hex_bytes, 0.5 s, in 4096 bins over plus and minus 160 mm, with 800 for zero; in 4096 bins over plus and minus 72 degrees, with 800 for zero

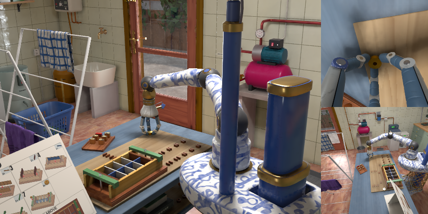R -72 758 1799, -1 100 0, 19 0 -98, 21, tips 0 -18 146, 17 9 146, -16 9 146. Base. Camera 785, -1 33 94, 100 2 0

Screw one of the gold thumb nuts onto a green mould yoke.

7FB7FE6E2800800800F5880081F7EA7D97F37E681E7EC7E5800800800
